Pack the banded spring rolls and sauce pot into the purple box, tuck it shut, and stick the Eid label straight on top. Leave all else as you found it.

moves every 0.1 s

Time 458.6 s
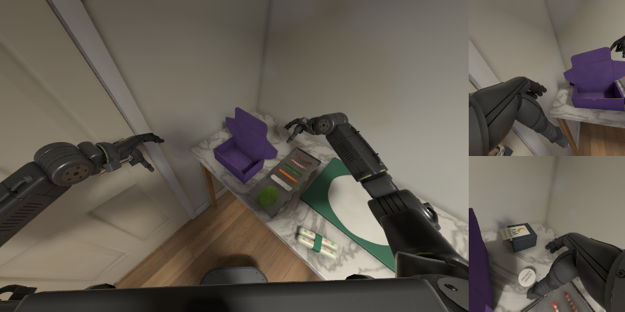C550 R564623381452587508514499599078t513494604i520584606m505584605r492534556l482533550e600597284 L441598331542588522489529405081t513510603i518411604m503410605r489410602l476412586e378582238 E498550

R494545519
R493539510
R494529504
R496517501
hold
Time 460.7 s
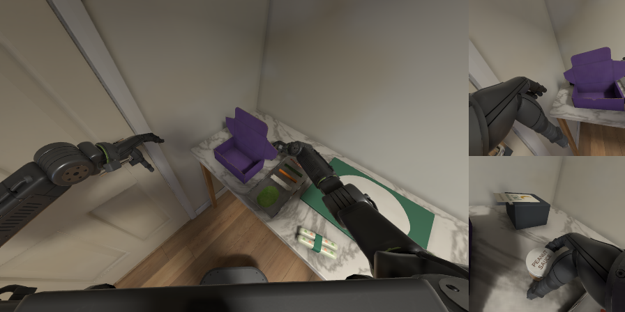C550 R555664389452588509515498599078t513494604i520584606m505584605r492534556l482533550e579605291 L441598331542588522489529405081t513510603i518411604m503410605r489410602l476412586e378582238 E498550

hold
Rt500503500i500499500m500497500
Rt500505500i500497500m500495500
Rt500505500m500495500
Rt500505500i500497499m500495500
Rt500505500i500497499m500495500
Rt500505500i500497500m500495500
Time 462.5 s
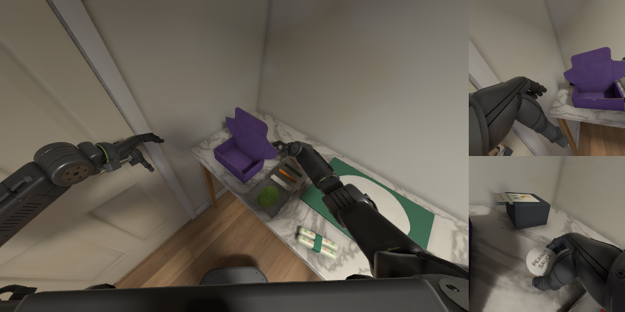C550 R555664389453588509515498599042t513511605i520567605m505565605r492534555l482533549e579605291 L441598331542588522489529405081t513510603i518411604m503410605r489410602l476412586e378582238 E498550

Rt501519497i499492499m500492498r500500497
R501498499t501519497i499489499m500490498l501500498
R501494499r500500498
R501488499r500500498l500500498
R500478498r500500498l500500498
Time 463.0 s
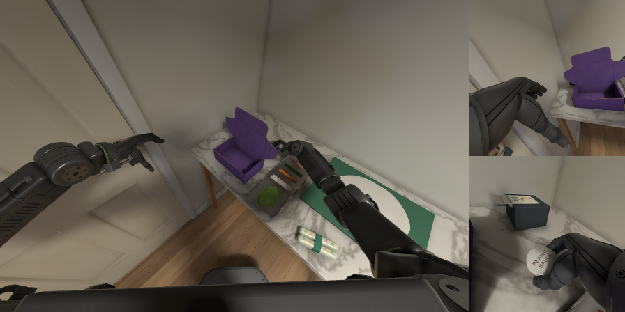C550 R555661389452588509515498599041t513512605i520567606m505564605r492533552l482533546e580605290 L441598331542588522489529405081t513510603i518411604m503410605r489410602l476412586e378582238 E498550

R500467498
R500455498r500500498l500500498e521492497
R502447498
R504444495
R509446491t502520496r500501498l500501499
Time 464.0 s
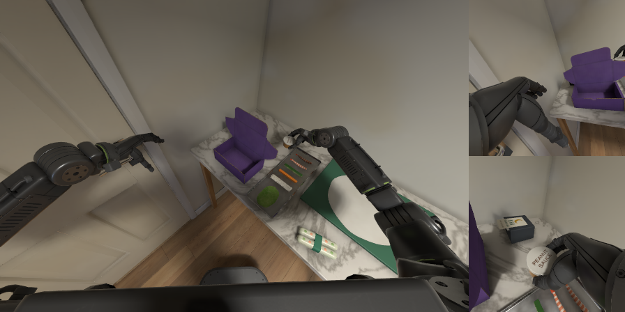C550 R567632376453588510517498599040t513512604i520567606m505564605r492534548l482534544e605600276 L441598331542588522489529405081t513510603i518411604m503410605r489410602l476412586e378582238 E498550

R543497452500501500500r500501499l500501499
R532497452
R516498452
R493498452499500501500
R473499453499501501500
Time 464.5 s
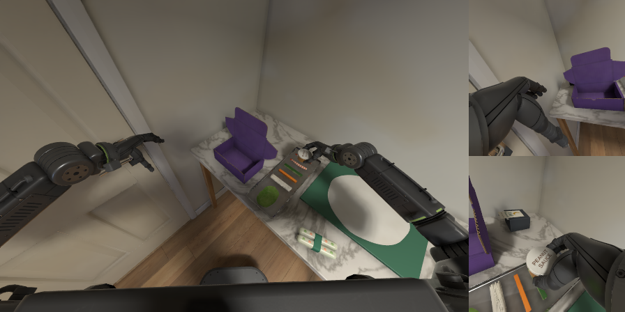C550 R577631353453588511519498598040t513512604i520567606m505564605r492535547l482535543e619594256 L441598331542588522489529405081t513510603i518411604m503410605r489410602l476412586e378582239 E498550

R459499453
R453500453
R452500453500501500500e498509481
R452500453e493515482
R452499455500501501500e488521485
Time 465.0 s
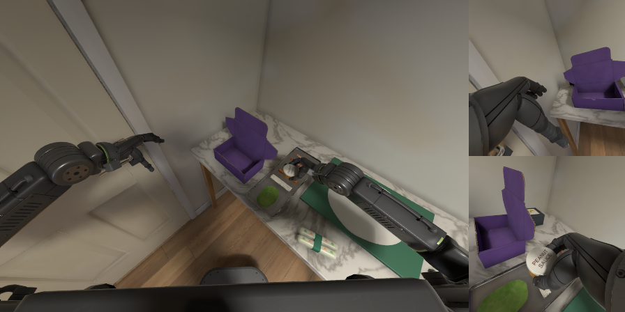C550 R559631335454588512521498598040t513512604i520567606m505564605r492535547l482535543e620596246 L441598331542588522489529405081t513510603i518411604m503410605r489410602l476412586e378582239 E498550

R452499460
R453500477499501501500
R453500498
R454500521500501500500
R454499536
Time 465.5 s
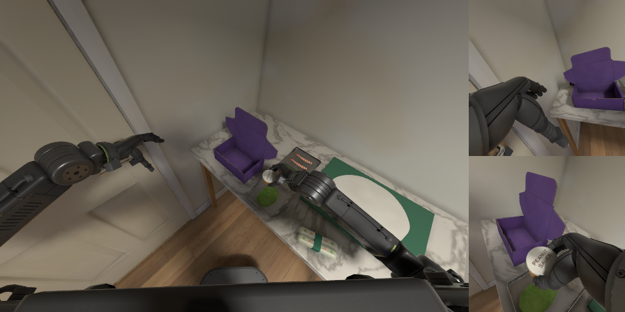C550 R536631330453588512523498597040t513512604i520567606m505564605r492535547l482535543e607611249 L441598332542588522489529405081t513510603i518411604m503410605r489410602l476412586e378582239 E498550

R453499543
R453498546500501500500
R454498546
R455498546
R455499546501501501500
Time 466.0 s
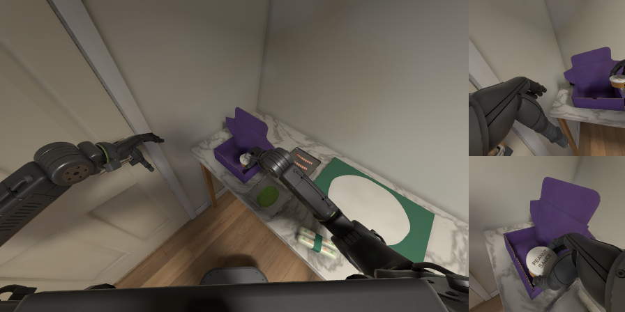C550 R515631351454588512523499597040t513512604i520567606m505564605r492535547l482535543e584619270 L441598331542588522489529405081t513510603i518411604m503410605r489410602l476412586e379582239 E498550

R455499547501502501500e451492540
R457501547e454486540
R460503547e463477542
R468509548e473470542
R478513547501501500500e475471536
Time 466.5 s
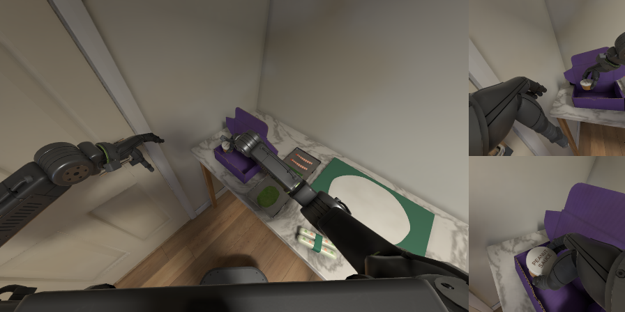C550 R497633372454588513525499597040t513512604i520567606m505564605r492535547l482535543e566612288 L441598331542588522489529405081t513510603i518411604m503410605r489410602l476412586e379582238 E498550

R488514539e478478524
R494511527
R498506514
hold
hold
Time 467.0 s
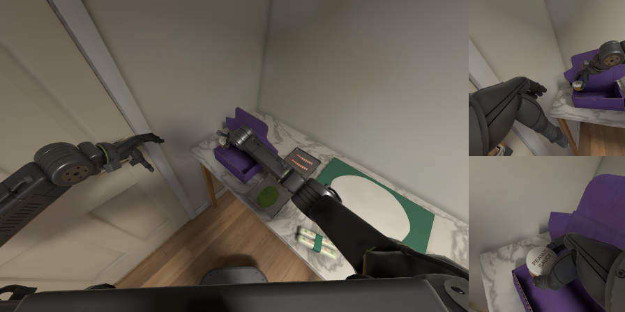C550 R494637382454588514525498597040t513512604i520567606m505564605r492535547l482535543e559605295 L441598331542588522489529405081t513510603i518411604m503410605r489410602l476412586e379582238 E498550

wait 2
R502500499
Rt501519496r499501500
R502500499
R503499499
hold
R502499499
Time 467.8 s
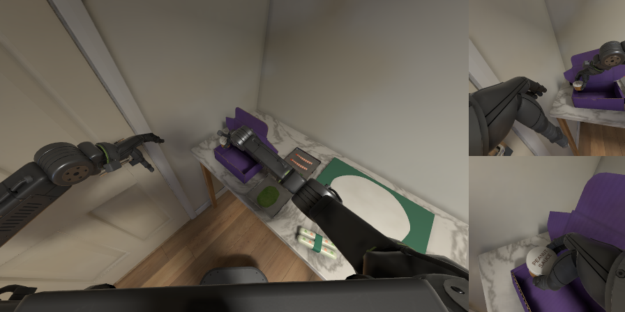C550 R495637382454588514525498597041t513512604i520567606m505564605r491536547l482535543e559606295 L441598331542588522489529405081t513510603i518411604m503410605r489410602l476412586e379582238 E498550

hold
hold
R501506499
R501514499
R502527499
R502535499
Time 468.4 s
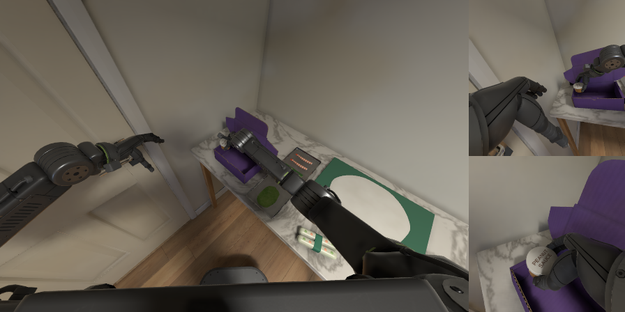C550 R495642382454588514525498597041t513512604i520567606m505564605r491536547l482535543e558607294 L441598331542588522489529405081t513510603i518411604m503410605r489410602l476412586e379582238 E498550

R502538499
R502535498
R501529498
R501524498
R501521499
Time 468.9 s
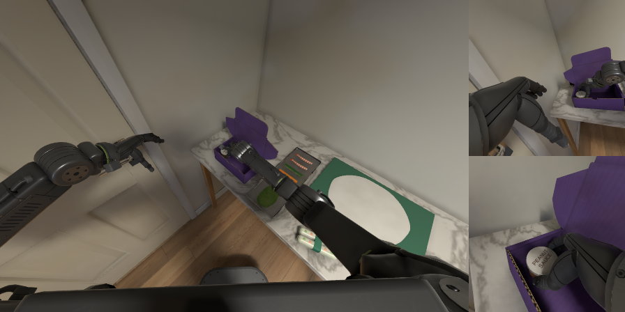C550 R495657382454588514525498597041t513512604i520567606m505564605r491536547l482535543e554609292 L441598331542588522489529405081t513510603i518411604m503410605r489410602l476412586e379582238 E498550

R501519499
R501514499
R502510499
hold
hold
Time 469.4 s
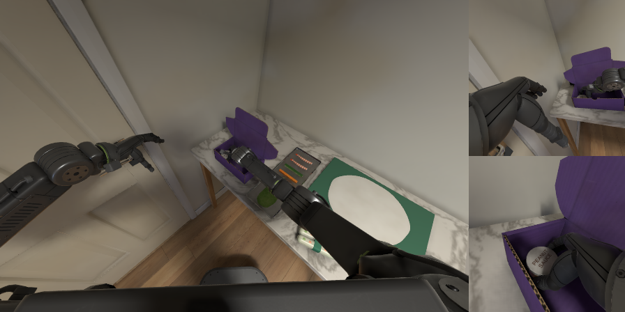C550 R495663382454588514525498597041t513512604i520567606m505563605r491536547l482535543e552609292 L441598331542588522489529405081t513510603i518411604m503410605r489410602l476412586e379582238 E498550

hold
Rt500515498i499492499m500493498
Rt500505500i500497500m500498500
Rt500499500i500501500m500501500
Rt500499500i500502500
Rt500499500i500502500m500502500
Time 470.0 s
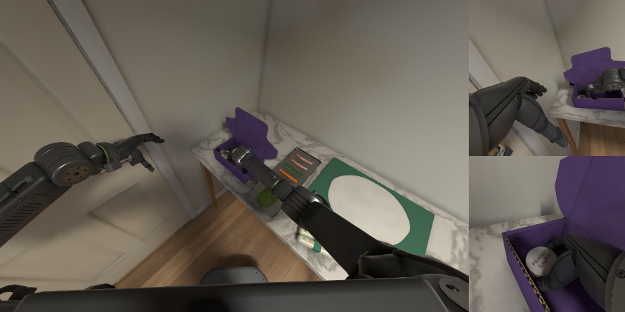C550 R495663382454588514526498597045t513509604i520568606m505564605r491536547l482535543e551609292 L441598331542588522489529405081t513510603i518411604m503410605r489410602l476412586e379582239 E498550

Rt500498500i500503500m500503500
Rt500495500i500505500m500509500r500499501l500500501
Rt500493500i500507500m500513500r500499504
Rt500496500i500504500m500513500r500499503l500499503
Rm499509500r500499506l501498505
Rm499505500r500499504
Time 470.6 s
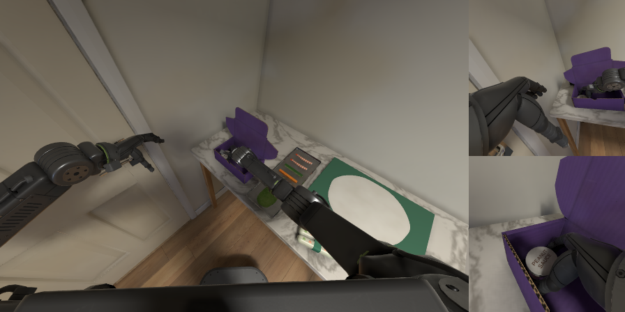C550 R495663382454588514526498597061t513503605i520575606m506578605r491534551l482534546e551609292 L441598331542588522489529405081t513510603i518411604m503410605r489410602l476412586e379582239 E498550

R501495499r500499504l500500503
R501490499m500501500r500500502l500500501
R501481498m500497500l500500501e508498503
R501473498m500495500e512497504
R502464496l500500501
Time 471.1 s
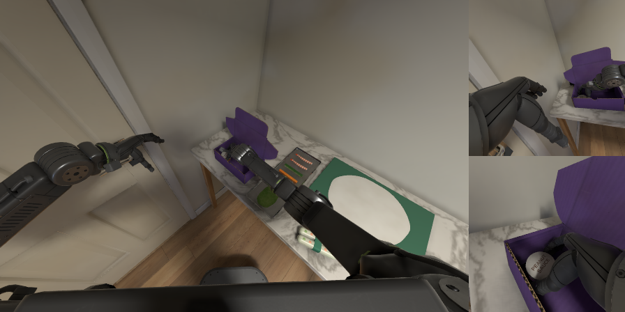C550 R495659382454588514526498597061t513503605i520575606m505579605r491534555l482533549e554609292 L441598331542588522489529405081t513510603i518411604m503410605r489410602l476412586e379582238 E498550

R503456494
R504450488l501500501
R506447481
R508449470
R511454462e529503492
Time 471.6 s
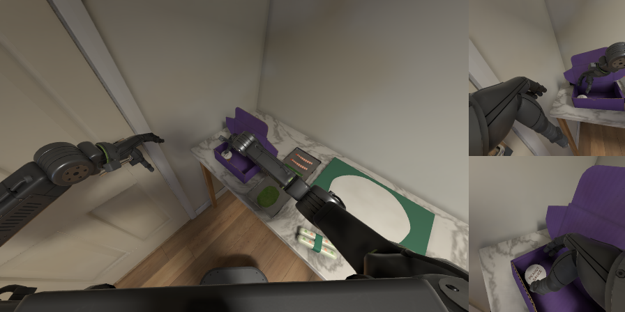C550 R497637376454588514526498597059t513503605i520575606m505576605r491534555l482533550e563609291 L441598331542588522489529405081t513510603i518411604m503410605r489410602l476412586e379582238 E498550

R519463455500498500500
R527472452500496499500
R535480450500495499500
R539483449500494498500
R541485449500494498500
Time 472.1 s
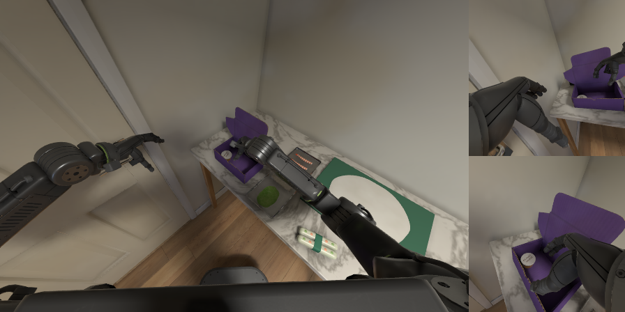C550 R508624355454588513521496598059t513503605i520575606m505576605r491534555l482533550e581612283 L441598331542588522489529405081t513510603i518411604m503410605r489410602l476412586e379582239 E498550

R542486451500494498500e557487474
R546489455500494498500e563475474
R551492461500493498500e565468470
R556495469500493498500e563464463
R561498475500494499500e559459457
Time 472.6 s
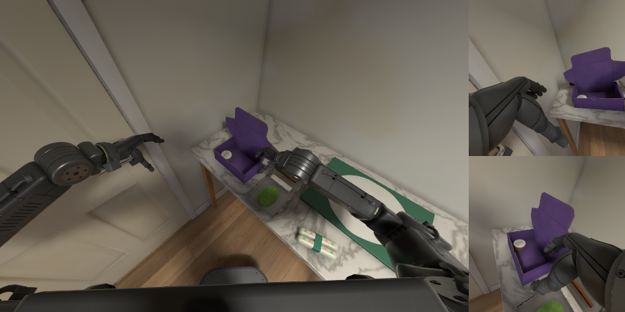C550 R529620337456589510512494599059t513503605i520575606m505576605r491534555l482533550e607603269 L441598331542588522489529405081t513510603i518411604m503410605r489410602l476412586e378582239 E498550

R563499478500494499500e555452453
R564500479500494498500
R562499480500494498500
R558499482500494498500
R545499486
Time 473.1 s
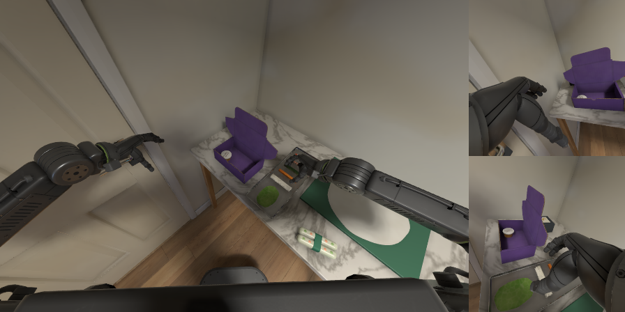C550 R556620328457590507503494600059t513503605i520575606m505576605r491534555l482533550e629575249 L441598331542588522489529405081t513510603i518411604m503410605r489410602l476412586e378582239 E498550

R531499490500497499500
R516499494
R507499496
R502499498
hold
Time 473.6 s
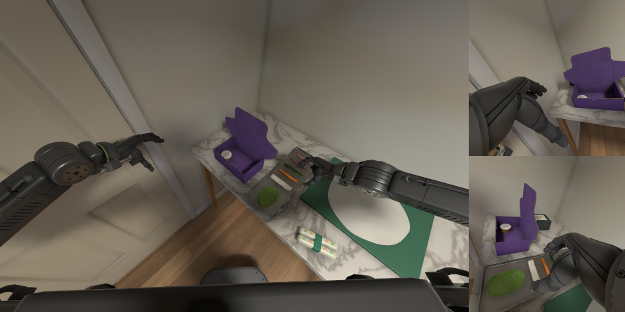C550 R564619325458590506501494600059t513503605i520575606m505576605r491534555l482533550e632560246 L441598331542588522489529405081t513510603i518411604m503410605r489410602l476412586e378582239 E498550

hold
hold
hold
R499500499
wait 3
B500501497
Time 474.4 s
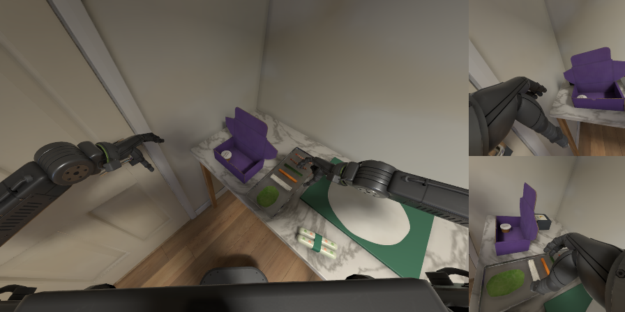C550 R564620325458590506501494600059t513503605i520575606m505576605r491534555l482533550e632560246 L441598331542588522489529405081t513510603i518411604m503410605r489410602l476412586e378582239 E498550

B499506487
B498512472
B497519457
R497498498 B497524446
B497528436
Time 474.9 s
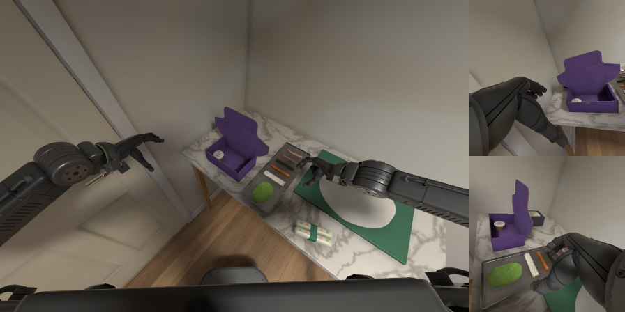C550 R563620325458590506501494600059t513503605i520575606m505576605r491534555l482533550e631560246 L441598331542588522489529405081t513510603i518411604m503410605r489410602l476412586e377582239 E498550

B497531430
B496533426
B496532426
B496530429
B497528436
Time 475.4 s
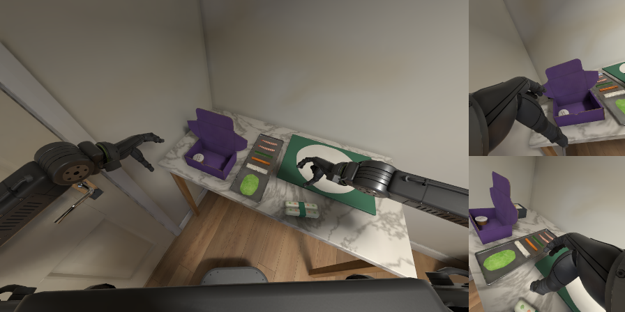C550 R564619325458590506501494600059t513503605i520575606m505576605r491534555l482533550e632560246 L441598332542588522489529405081t513510603i518411604m503410605r489410602l476412586e379582239 E498550

B497524446
B498519458
B498512471
B499506486
hold
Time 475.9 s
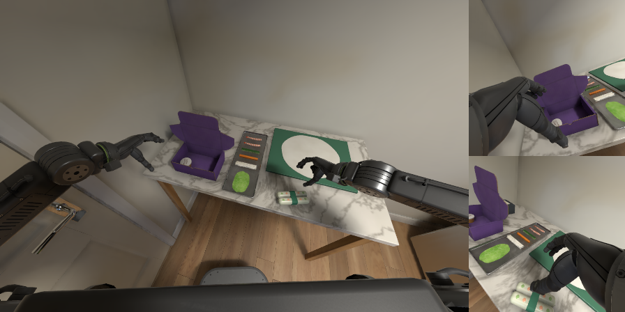C550 R564619325458591506501494600059t513503605i520575606m505576605r491534555l482533550e633560246 L441598332542588522489529405081t513510603i518411604m503410605r489410602l476412586e379582239 E498550

hold
hold
hold
hold
R501505498t500495500i500505500m500504500
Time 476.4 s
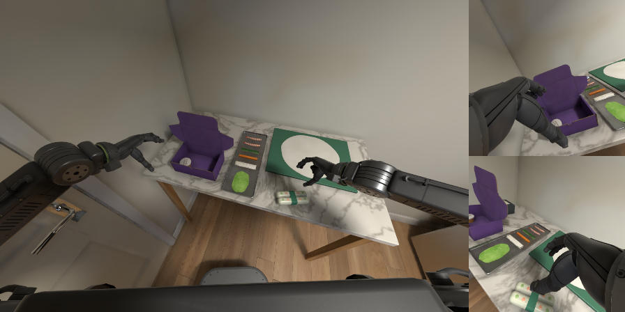C550 R564619325458590506501494600059t513503605i520575606m505576605r491534555l482533550e632560246 L441598331542588522489529405081t513510603i518411604m503410605r489410602l476412586e378582239 E498550

R505512497t500491500i500510500m500509500
R510524495500501500500
R515534494500502500500
R517541493500502500500
R517542493500502500500
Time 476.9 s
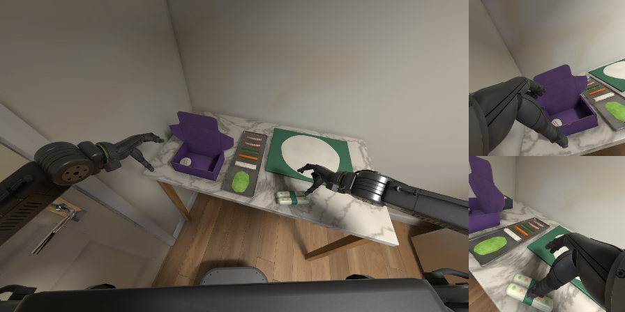C550 R567629324458590506502494600077t513495604i520585606m505584605r491534555l482533550e632562245 L441598331542588522489529405081t513510603i518411604m503410605r489410602l476412586e378582239 E498550

R514534494
R510523495500502499500
R505512497
R502504498
hold
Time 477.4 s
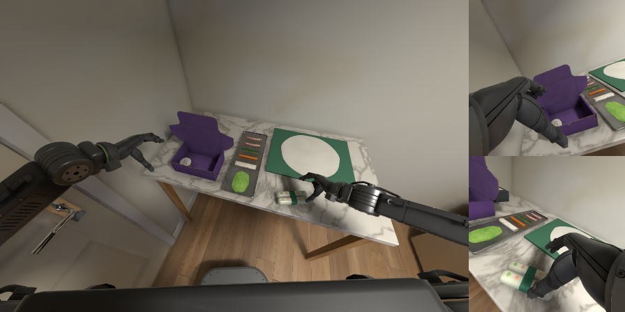C550 R572641322458590507504494600078t513494604i520585606m505585605r491534555l482533550e631567244 L441598331542588522489529405081t513510603i518411604m503410605r489410602l476412586e378582239 E498550

hold
hold
R498506499500499500500
R496514500
R493526501500498500500
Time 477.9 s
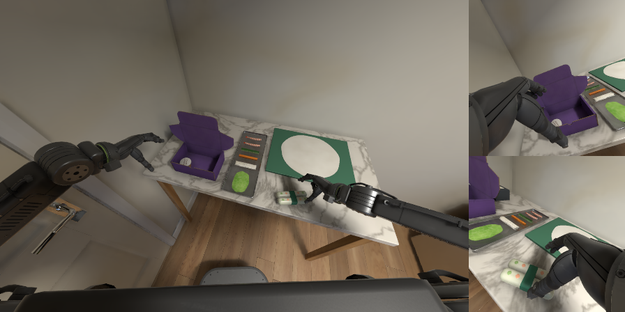C550 R571644322458591507504494600078t513494604i520585606m505585605r491534555l482533550e631569244 L441598331542588522489529405081t513510603i518411604m503410605r489410602l476412586e378582239 E498550

R490535502501497500500
R489538502
R490536501
R492530500
R494526499500500500500
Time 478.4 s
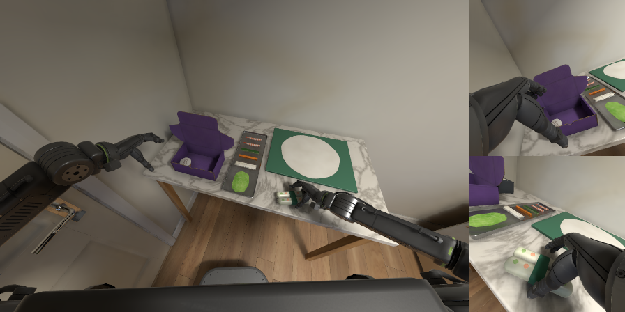C550 R568658323458590506501493600078t513494604i520585606m505585605r491534555l482533550e626585244 L441598331542588522489529405081t513510603i518411604m503410605r489410602l476412586e378582239 E498550

R496519499
R497513499
hold
hold
hold
hold
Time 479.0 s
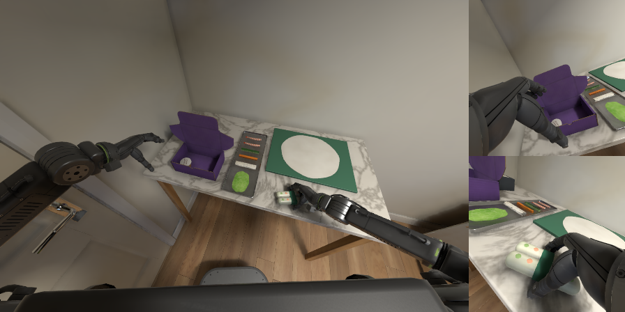C550 R567663324458591507501493600078t513494604i520585606m505585605r491534555l482533550e624590244 L441598332542588522489529405081t513510603i518411604m503410605r489410602l476412586e378582239 E498550

Rt500505500i500496500m500495500
hold
Rm500495500
Rt500504500i500497499m500495500
Rt500504500i500497500m500495500
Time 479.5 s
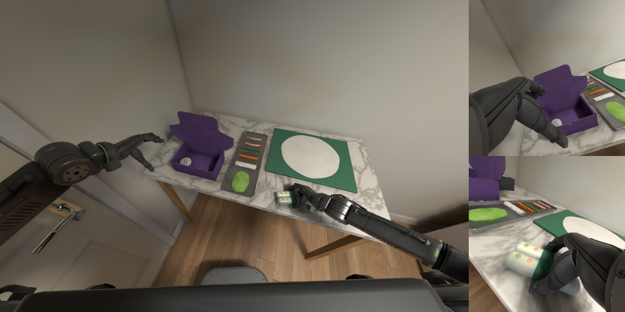C550 R567663324459591507501493600065t513501605i520579605m505578605r491534555l482533550e624590244 L441598332542588522489529405081t513510603i518411604m503410605r489410602l476412586e378582239 E498550

Rt500505500i500496500m500495500
Rt500504500i500495500m501500500
Rt500504500
Rt500504500i500501500
Rt500504500
Rt500504500
Rt499500500
Rt500506500i499497500m500496500
Rt501513499i499493500m499493500r500500498l500500498
Rt501518498i499491500m499490499
Rr500500497
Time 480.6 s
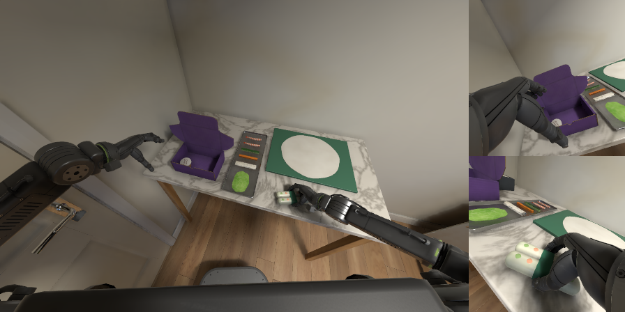C550 R567663324459591507501493600053t513509605i520575605m505575605r491534554l482533548e624590244 L441598332542588522489529405081t513510603i518411604m503410605r489410602l476412586e378582239 E498550

R500500498t501519497i500491500m500490499l501500498
R500495498i500491500
R500486498r500500498l501500498
R500472499r500500498l500500498
R500459499
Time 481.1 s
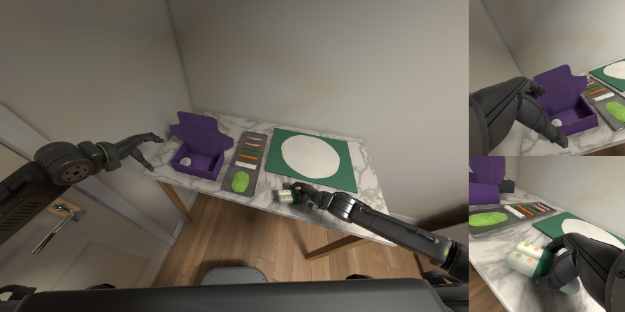C550 R566657323458591506501494600052t513510604i520574605m505575605r491534551l482533546e625587244 L441598331542588522489529405081t513510603i518411604m503410605r489410602l476412586e378582239 E498550

R499447499r500500498l500500498
R496443500
R491444502500501500500r500501498l500501498
R480455507501502500500
R465470513502505500500e490527513
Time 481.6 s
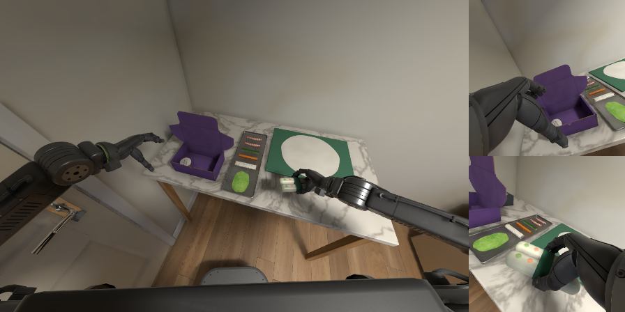C550 R564636325459591507502493600052t512510604i520574605m505575605r491535549l482534544e630574246 L441598331542588522489529405081t513510603i518411604m503410605r489410602l476412586e378582239 E498550

R452485519502507500500t501518497r500501498l500501499
R443494522503508500500
R439498524503508500500
R436499524504509500500
R436499524504509500500
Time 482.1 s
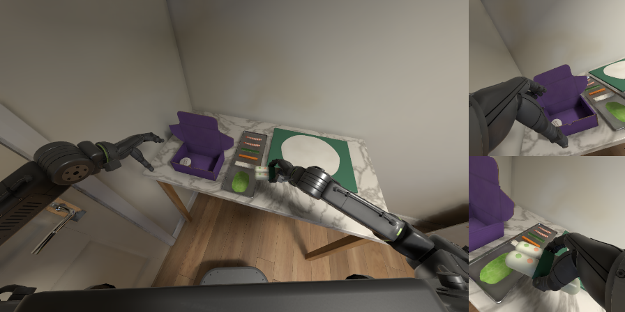C550 R537633336460590516515489598052t512510604i520574605m505575605r492535547l482535543e613602257 L441598331542588522489529405081t513510603i518411604m503410605r489410602l476412586e378582239 E498550

R436499524504509500500e433545536
R437499524504509500500e432534536
R437499524504509499500
R437500524504509499500
R437500524504509499500
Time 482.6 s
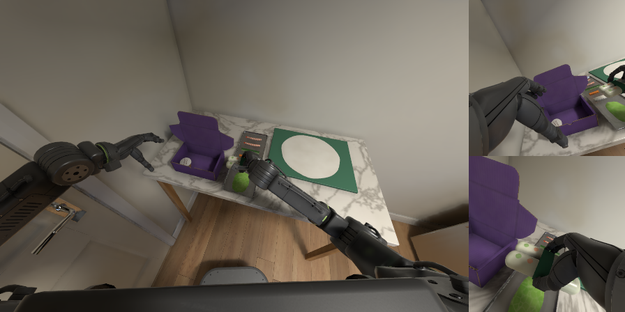C550 R509633348464590526528484595052t512510604i520574605m505575605r492535547l482535543e583618272 L441598331542588522489529405081t513510603i518411604m503410605r489410602l476412586e378582239 E498550

R437500524503509500500e430505526
R438500524503509500500e431498524
R439501525502508500500e432491523
R440503527500506501500e434484523
R442505528496504502500e442472529
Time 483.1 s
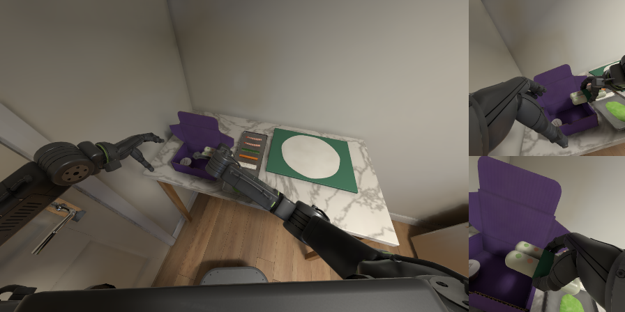C550 R482634360467589531539483590052t512510604i520574605m505575605r492535547l482535543e553616284 L441598331542588522489529405081t513510603i518411604m503410605r489410602l476412586e379582239 E498550

R444507530493502503500e449460535
R454506527492501504500e458456533
R467504521494500503500e468462525
R482502513496500503500e480474515
Re490488507
